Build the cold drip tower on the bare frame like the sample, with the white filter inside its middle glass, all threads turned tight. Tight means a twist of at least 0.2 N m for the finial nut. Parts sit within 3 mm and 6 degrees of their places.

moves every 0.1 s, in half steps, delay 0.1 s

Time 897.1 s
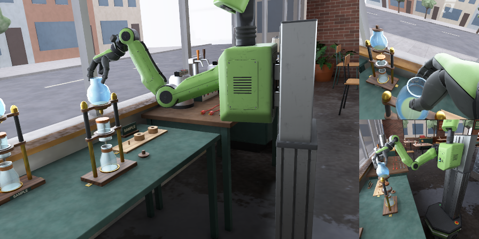C517 R409546566470591472416488553049t514513625i523578626m506578626r490543556e482566556

Rt501495500r500499505
Rt501498500r500497506
Rm501501500r500498506
Rr500499505
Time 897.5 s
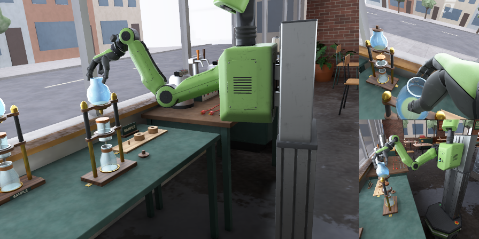C517 R409545566470591472416488553061t515508625i523584626m506584626r490541560e482566556

R500496500
R500482500r500500502
R501466501t500507500i500493500m500492500
R505454507501502501500t500511500i500489500m500488500
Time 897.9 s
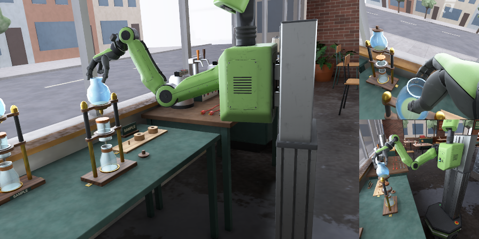C517 R409543566470591473416488553060t515509625i523584626m506584626r490540565e481563557

R514464526503506500500t500511500i500489500m500489500
R530490554507508498500t500503500i500494500
R540518572510510498500t500503500i500496500
R545542576511510497500t500501499m500498499
